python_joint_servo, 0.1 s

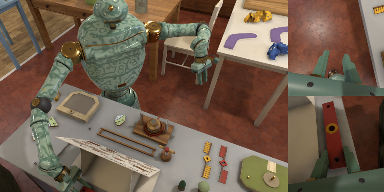R joints 73 49 -68 51 130 -55 -47, 691 -395 20, 54 46 -71, 65 -76 0, 32. L joints 85 78 -59 126 114 -112 94, 473 373 202, 34 8 -94, 21 -98 0, 30. Torso joints 228. Base. Camera 1106 -293 1008, -61 29 -73, 44 90 -1
right.servo_j([1.268, 0.858, -1.187, 0.885, 2.273, -0.954, -0.814])
right.gripper.move(0.032)
left.servo_j([1.481, 1.364, -1.033, 2.190, 1.989, -1.961, 1.636])
left.gripper.move(0.030)
torso.move(0.228)
base.move(0.000, 0.000, 0.000)

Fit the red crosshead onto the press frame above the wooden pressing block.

right.servo_j([1.273, 0.862, -1.189, 0.892, 2.270, -0.958, -0.804])
right.gripper.move(0.000)
